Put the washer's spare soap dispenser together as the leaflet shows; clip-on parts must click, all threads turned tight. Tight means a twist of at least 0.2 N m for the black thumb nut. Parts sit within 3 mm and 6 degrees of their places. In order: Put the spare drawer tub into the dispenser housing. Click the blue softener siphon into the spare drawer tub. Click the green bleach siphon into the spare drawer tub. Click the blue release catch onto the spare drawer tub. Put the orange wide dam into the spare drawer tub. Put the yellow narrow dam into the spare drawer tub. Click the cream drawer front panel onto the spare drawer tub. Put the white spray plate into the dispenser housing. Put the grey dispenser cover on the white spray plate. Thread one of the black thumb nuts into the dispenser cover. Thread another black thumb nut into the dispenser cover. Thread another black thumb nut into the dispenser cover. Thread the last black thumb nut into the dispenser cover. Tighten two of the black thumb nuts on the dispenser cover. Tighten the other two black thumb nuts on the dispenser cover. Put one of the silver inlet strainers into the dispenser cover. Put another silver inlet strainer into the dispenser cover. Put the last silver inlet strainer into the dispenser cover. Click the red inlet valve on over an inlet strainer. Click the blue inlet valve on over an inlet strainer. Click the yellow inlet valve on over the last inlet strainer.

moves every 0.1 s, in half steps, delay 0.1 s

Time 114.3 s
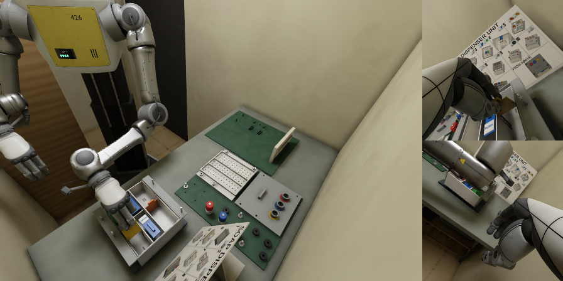C542 R361643359507600495578491438033t514526635i525575635m506576635r489576631e289639432 L446654319537589474432545558001t517459634i526442635m507442635r489454560e446627429

L501498502506500508500t497479492
L508496494516500517500t496479492
L514494488521500523500t496479491
L518494486526500527500t496479491i498510496e511472465
L519496485526500527500t496479491e523462458
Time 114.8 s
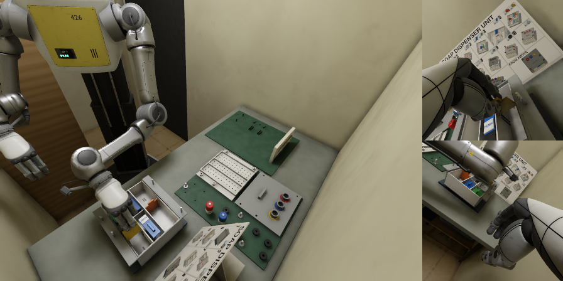C542 R361643359507600495578491438033t514526635i525575635m506576635r489576631e289639432 L447655318525596485428529562001t517459634i526442635m507442635r489454560e446623424

L522498486526500527500t496479492e522460456
L515498490519500524500t496479492i497510496e509468466
L509500495510500515500t496479492
L502502499t496479492
L501500502501500502500t496479492
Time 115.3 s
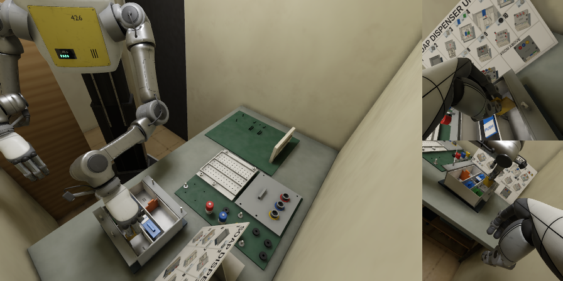C542 R361643359507600495578491438033t514526635i525575635m506576635r489576631e289639432 L450656316506600501424504565001t517459634i526442635m507442635r489454560e449617418

Lt496479492
L501498502t496479492
Lt496479492
L499502503t496479492
L499510503t496479492
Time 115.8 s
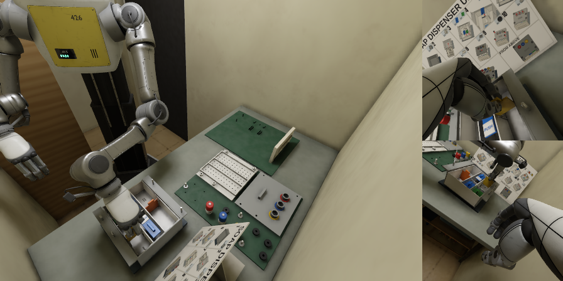C542 R361643359507600495578491438033t514526635i525575635m506576635r489576631e289639432 L450656315506600502424503565001t517459634i526442635m507442635r489454560e449617417

L501518502t496479492
L501524502t496479492
L501526502t496479492
L500524504t496479492
L499518503t496479492
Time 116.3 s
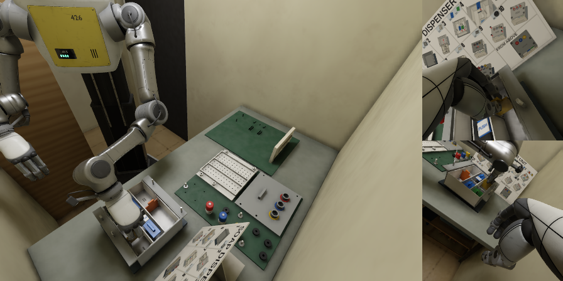C542 R361643359507600495578491438033t514526635i525575635m506576635r489576631e289639432 L450662315506600502424503565001t517459634i526442635m507441635r489454560e448618418

L499514503t496479492
L499508503t496479492
Lt496479492
Lt496479492
Lt496479492
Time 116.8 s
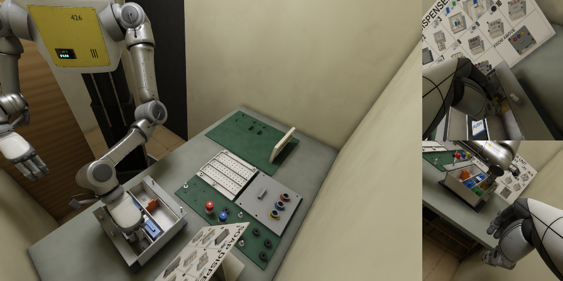C542 R361643359507600495578491438033t514526635i525575635m506576635r489576631e289639432 L450664316506600501424504565001t517459634i526442635m507441635r489454560e448619419

Lt496479492
Lt498489496i499505498m500504498
L501500502500502500500t500499500i500501500m500501500
Lt500501500i500499500m500499500
L499500503500500500500
Lt500500499i500499500m500499500
Lt500501500i500499500m500499500
L501492502t499504500i500494500m500495500r500500501
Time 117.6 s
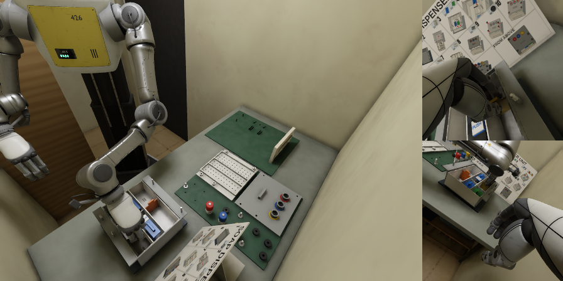C542 R361643359507600495578491438033t514526635i525575635m506576635r489576631e289639432 L450665315506600502425504566005t517461634i526440636m507440635r489454560e448619419

L501480502t499508500i500491500m500492500r500502505
L501456502t498510500i500489500m500489500r500501506
L502428504i499491500m500491500r500501506
L515418515r500501506
L537430530i500498500e539494509
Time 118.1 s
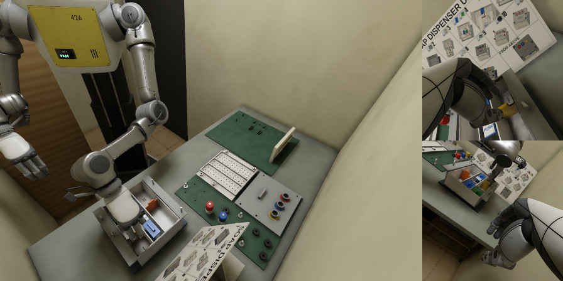C542 R361643359507600495578491438033t514526635i525575635m506576635r489576631e289639432 L451652316506600501425504566029t515472634i525427636m507427635r489456568e450618418

L564456552e555506532
L592480571501500502500r500500501e569518556
L610498587e574524576
L617500592501498502500e576520582
L617500592501498502500e573512586
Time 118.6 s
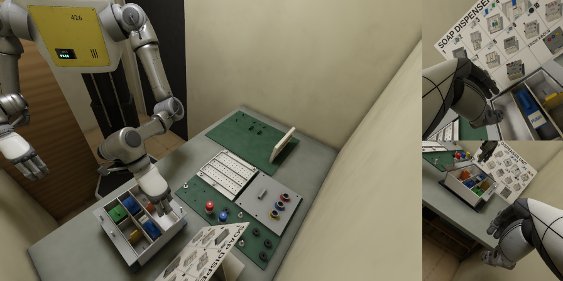C542 R361643359507600495578491438033t514526635i525575635m506576635r489576631e288639432 L475646334505600501425503566030t515473634i526426636m507426635r489456571e468622435

L617498592501500502500
L617498592501500502500
L614500591501500502500
L614500591
L614498591501500502500e559482589
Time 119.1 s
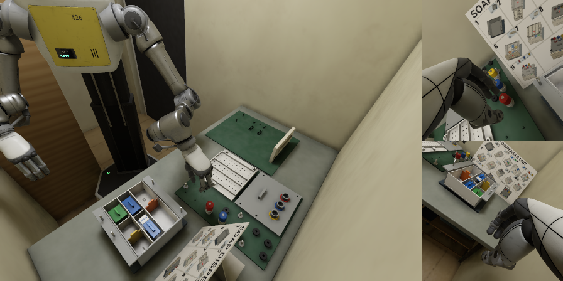C542 R361643359507600495578491438033t514526635i525575635m506576635r489576631e289639432 L506646358503600501425502566030t515473634i526426636m507426635r489456571e485623460

L614498591e555476586
L614496591501498502500e547474584
L614496591e539472581
L614496591498500501500e535468579
L612498590498500501500e532466573
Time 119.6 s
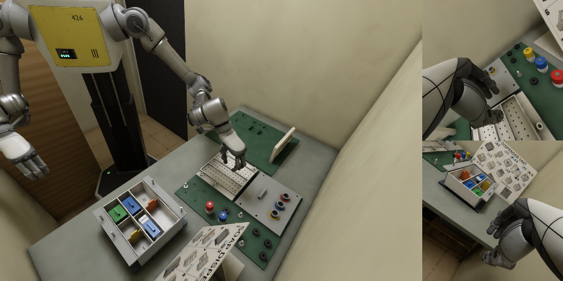C542 R361643359507600495578491438033t514526635i525575635m506576635r489576631e289639432 L537646382501600501425500566030t515473634i526426636m507426635r489456571e497615483

L612498590
L612498592500498500500
L614496591
L614496591500500500500
L612496590500500500500
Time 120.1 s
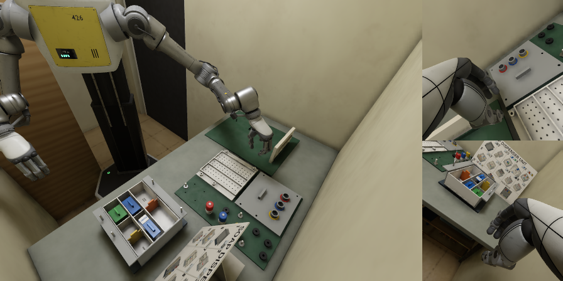C542 R361643359507600495578491438033t514526635i525575635m506576635r489576631e288639432 L568646406499600501425499566030t515473634i526426636m507426635r489456571e504605498

L612496590
L612496592
L609496589
L605496587
L590498575
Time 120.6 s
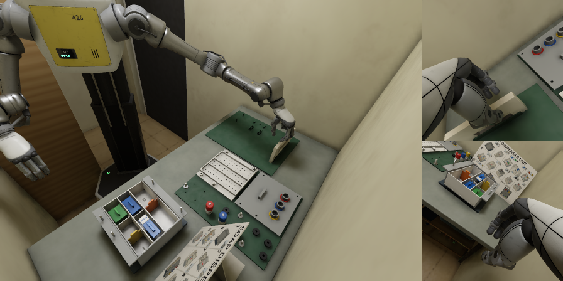C542 R361643359507600495578491438033t514526635i525575635m506576635r489576631e288639432 L598646429499600501425499566030t515473634i526426636m507426635r489456571e511594501

L565498554
L538504532
L514514513
L502514504
L496506502
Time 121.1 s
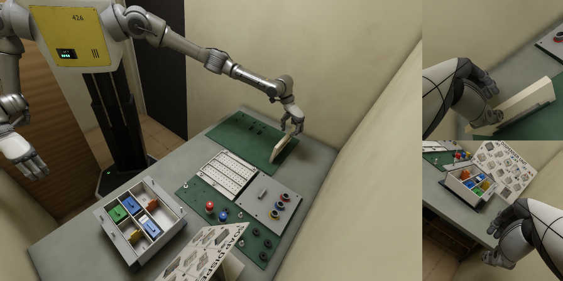C542 R361643359507600495578491438033t514526635i525575635m506576635r489576631e288639432 L608649437499600501424499565030t515473634i526426636m507426635r489456571e513590497

hold
L496498502
hold
L496502500
L496512500
L496526500497500499500
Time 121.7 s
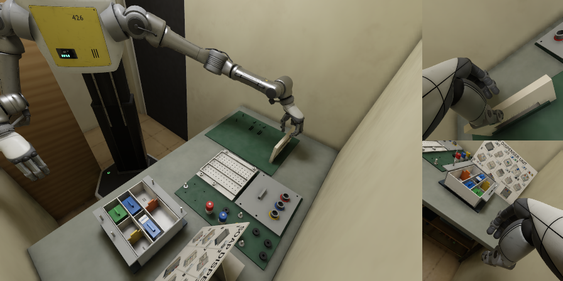C542 R361643359507600495578491438033t514526635i525575635m506576635r489576631e288639432 L608650437500600501424499565030t515473634i526426636m507426635r489456571e513591496

L498542501
L496544502
L497532499
L496518502
hold
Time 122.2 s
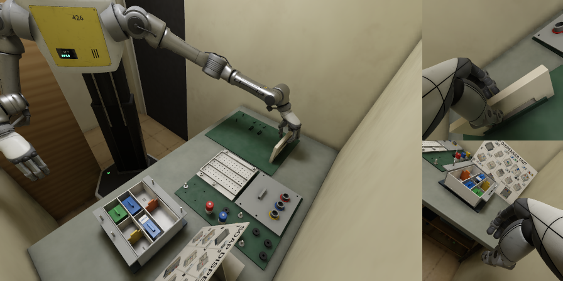C542 R361643359507600495578491438033t514526635i525575635m506576635r489576631e288639432 L608660437499600500424500565030t515473634i526426636m507426635r489456571e512595492

hold
hold
hold
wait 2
L496496500
hold
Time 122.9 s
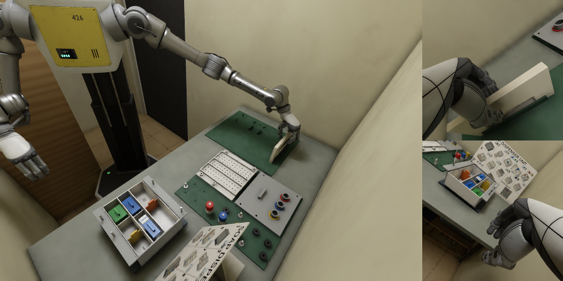C542 R361643359507600495578491438033t514526635i525575635m506576635r489576631e288639432 L608660437500600500424500565030t515473634i526426636m507426635r489456571e512595492

hold
L496496502
hold
Lt500497500i500503500m500501500
Lt501494500i500506500m500504500
Li500506500m500504500
Lt501495500i500506500m500505500
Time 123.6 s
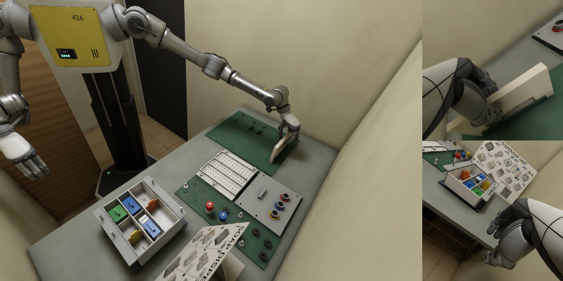C542 R361643359507600495578491438033t514526635i525575635m506576635r489576631e288639432 L608660437500600500424500565021t516468634i526432636m507429635r489456571e512595492

Lt501496500i500506500m500505500
Lt501496500i500506500m500505500
L496496502t500498500i500502499m500505500
Lt500500499m500505500
Lm500502500
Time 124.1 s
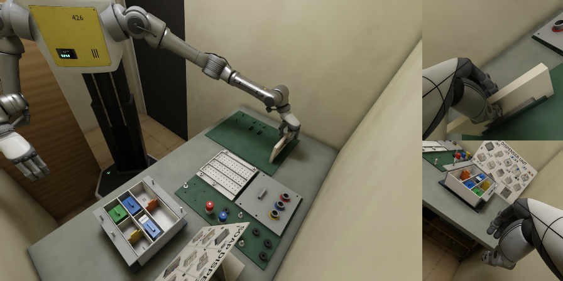C542 R361643359507600495578491438033t514526635i525575635m506576635r489576631e288639432 L608660437500600500424500565013t516466635i526436635m507436635r489456571e512595492

Lt501487496i498507498m499503498r500500499
Lt503476493i498512497m499507496r500500497
Lt503469489i497515495m499512494
Lt503472489i497516494r500500497
Lt503473489r500500497
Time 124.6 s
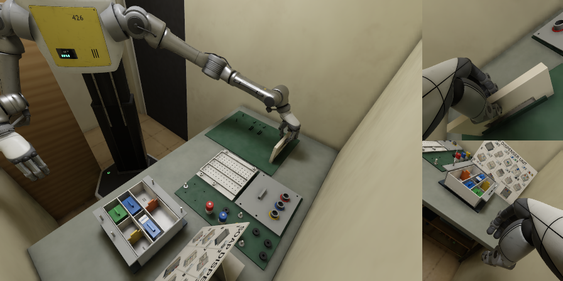C542 R361643359507600495578491438033t514526635i525575635m506576635r489576631e288639432 L608660437500600500424500565010t516463634i526437636m507437635r489456568e512595492

L496494502t503473489r500500497
L496486502t503473489r500500497
L496470502t503473489r500499497
L496434502t503473489r500499497
L496402502t502473489r500499497
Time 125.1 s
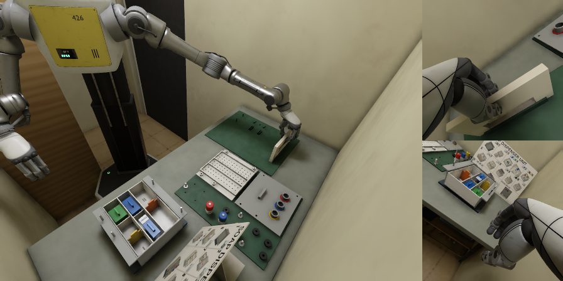C542 R361643359507600495578491438033t514526635i525575635m506576635r489576631e288639432 L608654437500600500424500565010t516463634i526437636m507437635r489455563e512593496

L496382500t502473489r500499498
L493376495t502473489r500499499
L481374474501500502500t502473489r500499499
L466376448t502473489
L444374416t502473489
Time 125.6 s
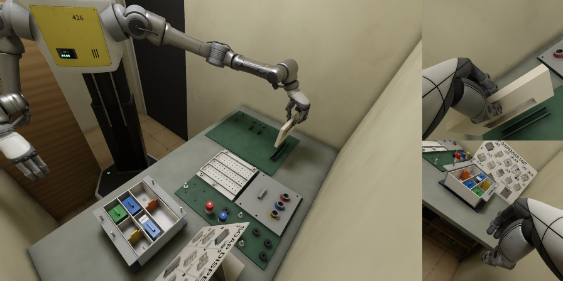C542 R361643359507600495578491438033t514526635i525575635m506576635r489576631e288639432 L604623431500600500424500565010t516463634i526437636m507437635r489454560e516581502

L425374393t502473489
L410382387t502473489e520458460
L400398390t502473489e517464455
L394432395t502473489i496517493e510482451
L387462399t502473489e506498447
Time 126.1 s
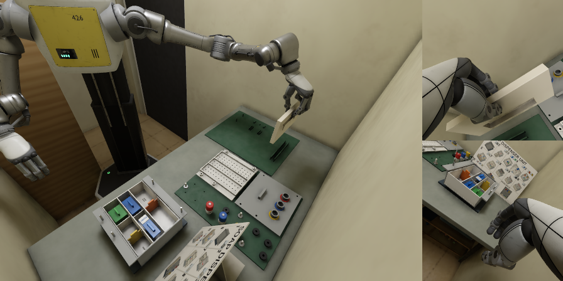C542 R361643359507600495578491438033t514526635i525575635m506576635r489576631e288639432 L579597400500600501424500565010t516463634i525437636m507437635r489454560e520573493

L382484407t502473489
L378494411t502473489
L373496418t502473489
L367496426498502501500t502473489
L363496435t502473489
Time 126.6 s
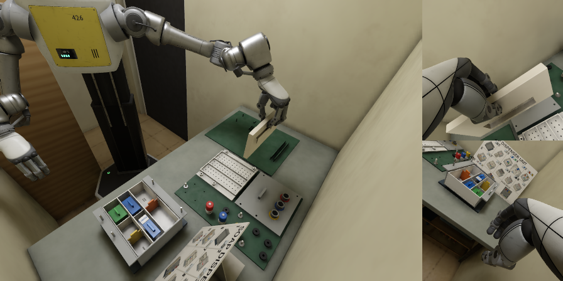C542 R361643359507600495578491438033t514526635i525575635m506576635r489576631e288639432 L550596380501600500424500565010t516463634i525437636m507437635r489454560e519577479

L362496440t501473489
L360496446501502502500t501473489
L357496449t501473489
L357496456499502503500t501473489e478516421
L354496460t501473489e492478430
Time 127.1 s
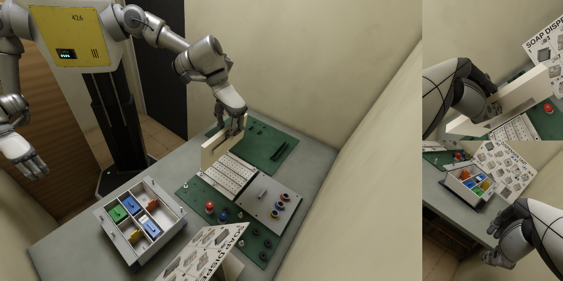C542 R361643359507600495578491438033t514526635i525575635m506576635r489576631e288639432 L513596365500600500425500566010t516463634i525437636m507437635r489454560e515583460

L351496466t501473489e503438433
L352494473501502502500t501473489e502420427
L350496478t501474489e491420416
L351498480501502502500t501474489e483420409
L350502483t500474489e471420402
